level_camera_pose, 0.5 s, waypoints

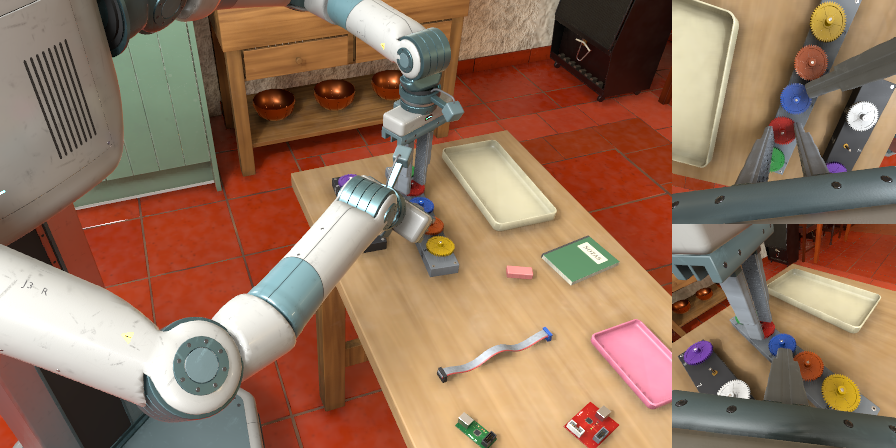R 136 702 824, 38 62 69, 77 19 -60, 0. L 138 699 906, 1 100 0, -75 0 -66, 32. Camera 739, -1 66 75, 100 1 0
R534676456538562569577519440000 L534675476501600500425500434032

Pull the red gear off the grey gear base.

R534679456537564567577520439000 L535675477501600500425500434000
